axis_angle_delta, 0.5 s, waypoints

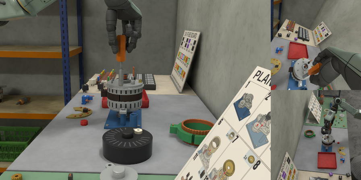R 570 -221 256, -1 0 -100, 89 46 -1, 35, tips 19 29 149, 31 83 150, 8 83 149, -13 48 79. Base. Camera 238 -950 323, 45 86 -25, 89 -46 2

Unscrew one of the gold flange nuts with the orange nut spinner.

position: 0.0 0.1 0.0; rotation: -0.01 -0.01 -1.00 45.0; gripper: 3.5; thumb: 0.0 0.0 0.0; index: 0.0 0.1 0.0; middle: 0.1 0.0 0.0; ring: 0.0 0.0 0.0
